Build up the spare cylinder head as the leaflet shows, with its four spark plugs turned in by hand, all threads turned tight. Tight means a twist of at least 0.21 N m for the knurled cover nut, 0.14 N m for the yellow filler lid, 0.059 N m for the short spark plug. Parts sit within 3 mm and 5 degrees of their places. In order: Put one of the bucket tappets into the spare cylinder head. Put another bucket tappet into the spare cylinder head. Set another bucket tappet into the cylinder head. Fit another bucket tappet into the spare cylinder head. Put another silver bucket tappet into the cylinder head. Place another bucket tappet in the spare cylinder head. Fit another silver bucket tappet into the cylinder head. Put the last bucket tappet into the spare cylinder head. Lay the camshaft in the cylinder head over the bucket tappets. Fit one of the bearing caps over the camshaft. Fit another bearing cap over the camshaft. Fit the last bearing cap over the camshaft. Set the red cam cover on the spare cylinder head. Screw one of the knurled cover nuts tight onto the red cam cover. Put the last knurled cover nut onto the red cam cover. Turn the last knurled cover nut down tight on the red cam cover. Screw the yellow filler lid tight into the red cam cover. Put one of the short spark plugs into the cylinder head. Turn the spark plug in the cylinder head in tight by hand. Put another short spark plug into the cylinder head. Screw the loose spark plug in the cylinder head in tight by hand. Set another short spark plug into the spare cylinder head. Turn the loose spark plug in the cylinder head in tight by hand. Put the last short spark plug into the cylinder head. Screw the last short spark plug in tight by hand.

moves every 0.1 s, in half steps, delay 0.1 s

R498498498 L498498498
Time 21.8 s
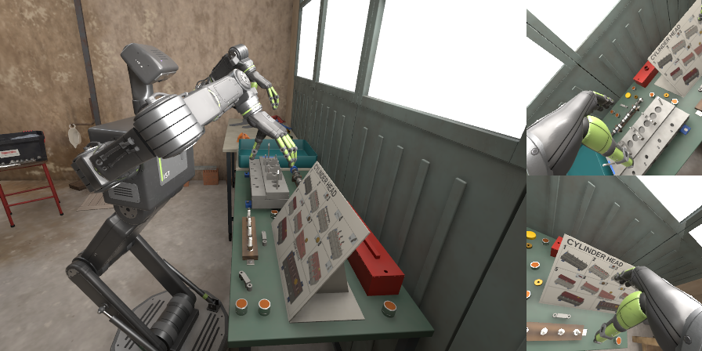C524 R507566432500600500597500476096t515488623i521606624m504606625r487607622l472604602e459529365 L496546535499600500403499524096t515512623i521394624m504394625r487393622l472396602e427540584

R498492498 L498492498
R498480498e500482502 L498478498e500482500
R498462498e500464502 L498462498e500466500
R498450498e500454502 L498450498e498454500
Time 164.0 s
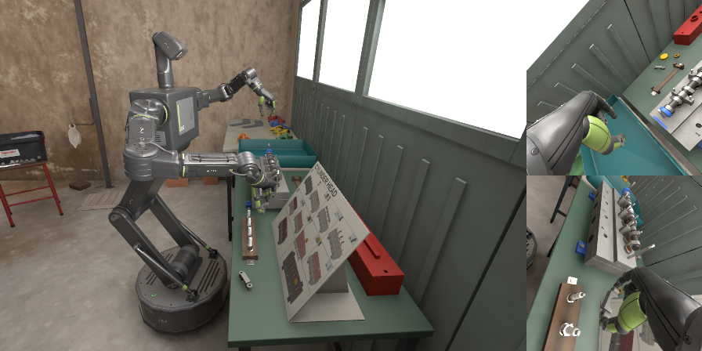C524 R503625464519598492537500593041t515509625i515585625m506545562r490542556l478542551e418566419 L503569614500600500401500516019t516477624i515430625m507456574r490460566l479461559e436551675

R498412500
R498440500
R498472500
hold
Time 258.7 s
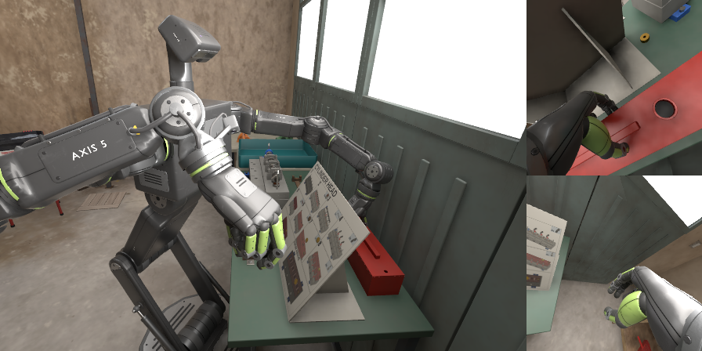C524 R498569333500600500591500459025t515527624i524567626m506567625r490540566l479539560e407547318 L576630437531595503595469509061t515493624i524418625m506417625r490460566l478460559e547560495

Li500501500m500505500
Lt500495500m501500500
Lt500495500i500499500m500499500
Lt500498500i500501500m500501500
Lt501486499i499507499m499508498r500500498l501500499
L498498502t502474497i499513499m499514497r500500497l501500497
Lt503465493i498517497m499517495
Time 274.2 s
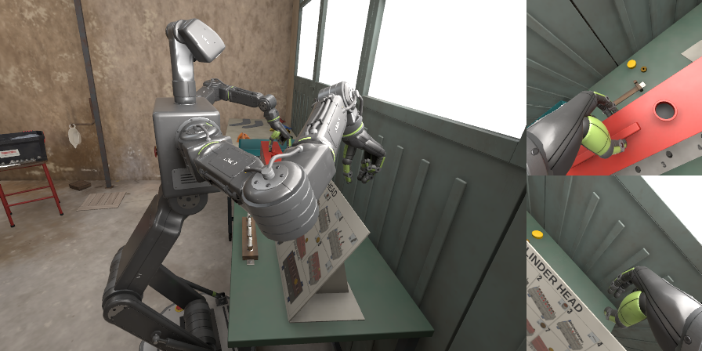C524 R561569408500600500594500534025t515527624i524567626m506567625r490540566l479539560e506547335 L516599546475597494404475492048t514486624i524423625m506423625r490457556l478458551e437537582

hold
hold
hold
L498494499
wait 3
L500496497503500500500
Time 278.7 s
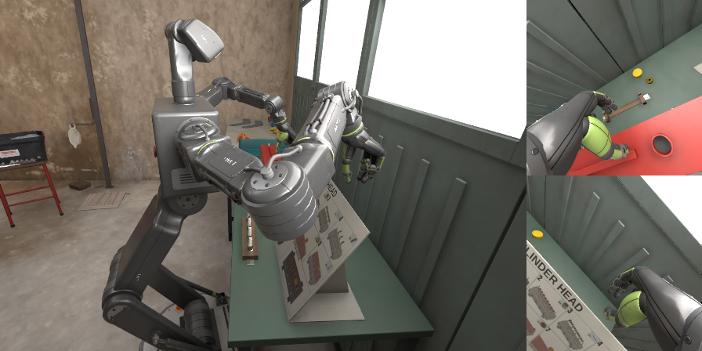C524 R561568408500600500594500534025t515527624i524567626m506567625r490540566l479539560e506547335 L525598539480598494404480481068t514495624i524412625m506411625r490459565l479461559e448534580

L577500440504474488500
L574510440503474490500
L565532446504474491500
L555554456506472489500e581518441
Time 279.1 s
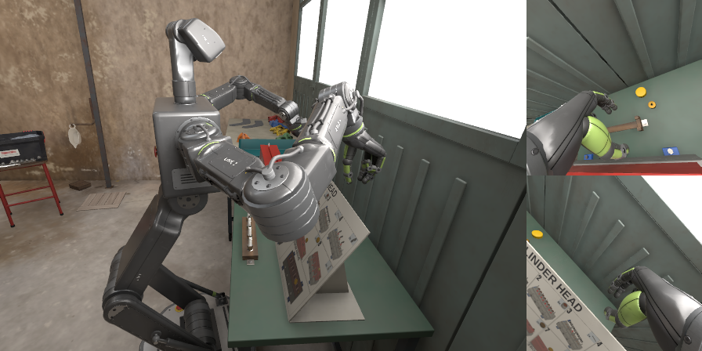C524 R561569408500600500594500534025t515527624i524567626m506567625r490540566l479539560e506547335 L546600524489599494409488460068t514495624i524412625m506411625r490460566l479461560e470531569

L547572463506472489500
L540580470506474489500
L537586470504476491500
L536586472506476492500e556556437
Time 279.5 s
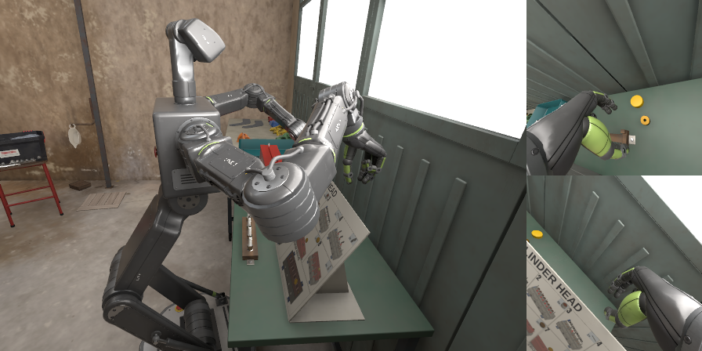C524 R561569408500600500594500534025t515527624i524567626m506567625r490540566l479539560e506547335 L557617516497600498419496442068t514495624i524412625m506411625r490460566l479461560e486538557

L533586472506476492500e553560432
Re502500501 L528580476506480492500e538572441
L515568486504488495500e519570464
L504554495501494498500e505556484
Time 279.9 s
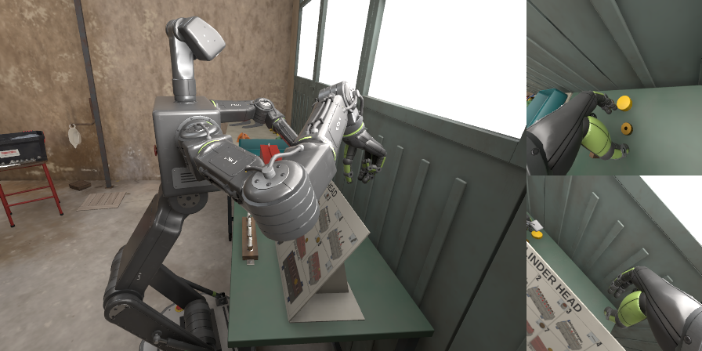C524 R561569408500600500594500534025t515527624i524567626m506567625r490540566l479539560e506546335 L564636510502600502429503430068t514495624i524412625m506411625r490460566l479461560e497552543

L502522501501498498500
hold
hold
hold
hold
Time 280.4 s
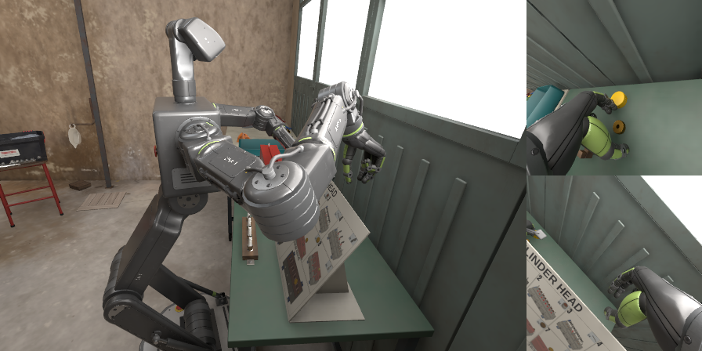C524 R561569408500600500594500534025t515527624i524567626m506567625r490540566l479539560e506546335 L565641510502600503430504429068t514495624i524412625m506411625r490460566l479461560e497559541

hold
L496496505
hold
hold
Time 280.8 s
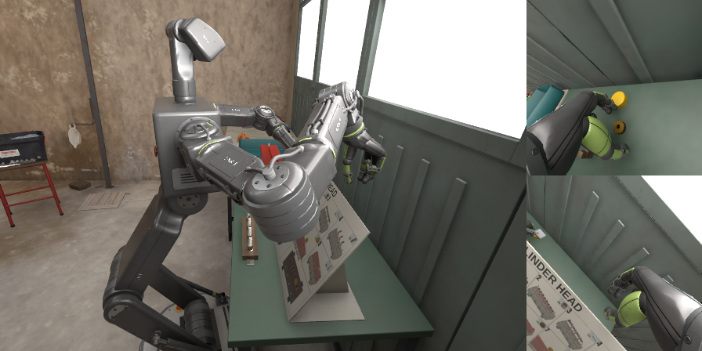C524 R561569408500600500594500534025t515527624i524567626m506567625r490540566l479539560e506546335 L565641510502600503430504429068t514495624i524412625m506411625r490460566l479461560e497559541

hold
L499502502t501494500i500506500m500505500
L498508503
L498516503m500505500
L498518503t500495500i500505500m500505500
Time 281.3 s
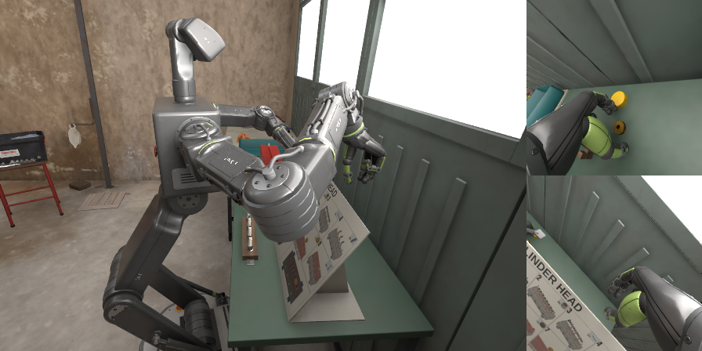C524 R561569408500600500594500534025t515527624i524567626m506567625r490540566l479539560e506546335 L565642511502600503430504429061t515491624i524416625m506415625r490460566l479461560e497560541

L497512500t500496500i500505500m500505500
Lt500496500i500505500m500505500
Lt500496500i500505500m500505500
Lt500496500i500505500m500505500
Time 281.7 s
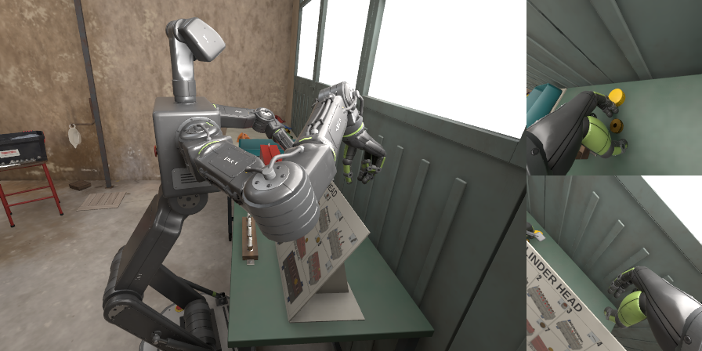C524 R561569408500600500594500534025t515527624i524567626m506567625r490540566l479539560e506546335 L565644511502600503430504429051t515487624i524421625m506421626r490460566l479461560e497562540

Lt500496500i500505500m500505500
Lt500496500i500505500m500505500
Lt500496500i500505500m500505500
Lt500496500i500505500m500505500
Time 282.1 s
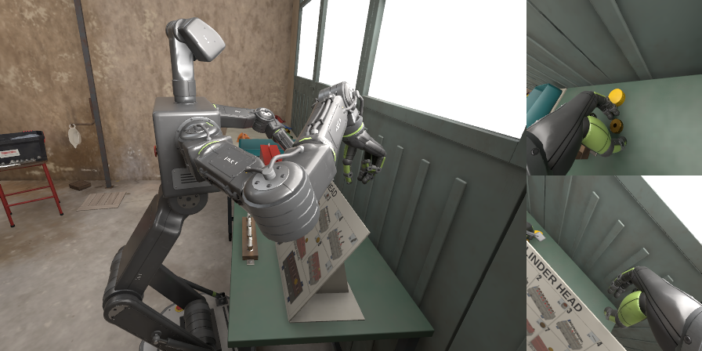C524 R561569408500600500594500534025t515527624i524567626m506567625r490540566l479539560e506546335 L565644511502600503430504429040t515482624i524427625m506427626r490460566l479461560e497562540

Lt500496500i500505500m500505500
Lt500496500i500505500m500505500
Lt500496500i500505500m500505500
Lt500496500i500505500m500505500
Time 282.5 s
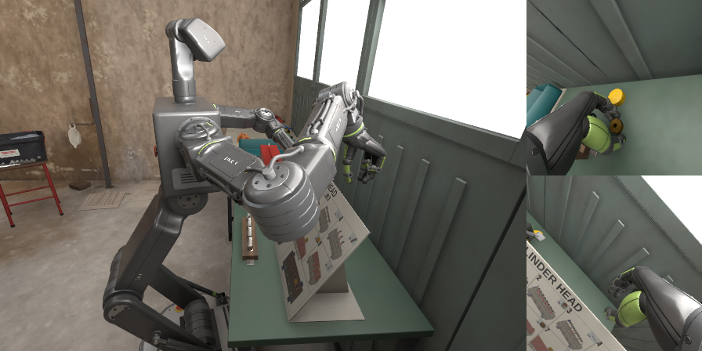C524 R561569408500600500594500534025t515527624i524567626m506567625r490540566l479539560e506546335 L565644511502600503430504429029t515478624i524433625m506433626r490460566l479461560e497562540

L499496502t500496500i500505500m500506500
Lt500496500i500505500m500506500
Lt500497500i500501500m500502499
Lt500490498i499503499m500503498r500500498l500500499
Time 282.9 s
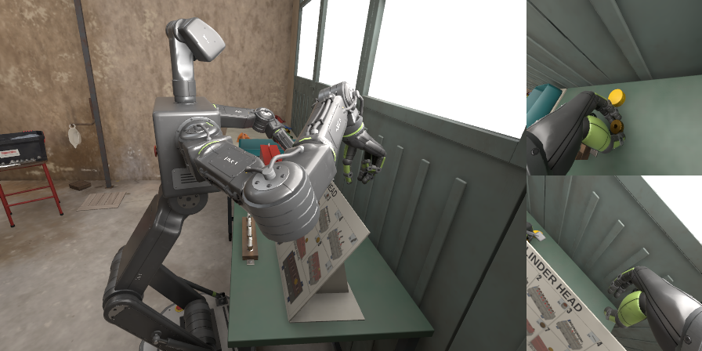C524 R561569408500600500594500534025t515527624i524567626m506567625r490540566l479539560e506546335 L565644511502600503430504429022t515476625i524439626m506438626r490460566l479461560e497562540

L497496500t501483495i499506497m500506496r500500497l500500497
L496490502t501482495i499507497m500508496l501500497
L495466504t502482495i499509497m500510496r500500497
L490440510r500500497l501499498e492458521
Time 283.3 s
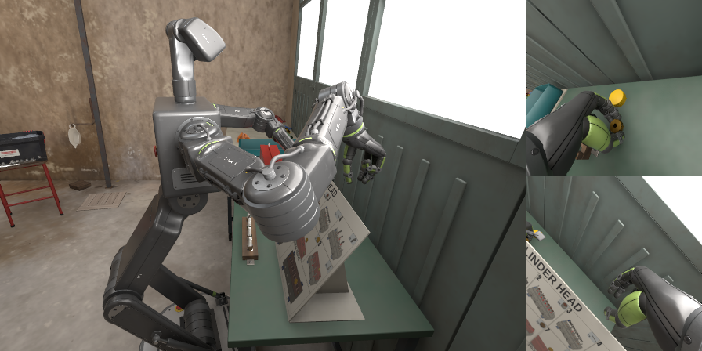C524 R561569408500600500594500534025t515527624i524567626m506567625r490540566l479539560e506546335 L565644511502600503430504429020t515473624i524439625m506438625r490460564l479461557e497561541

Re502502501 L478424526l500500498e484446538
L468416543r500500497l500500498e468442553
L458418553r500500497l500500498e456444562
L460414557e450442560
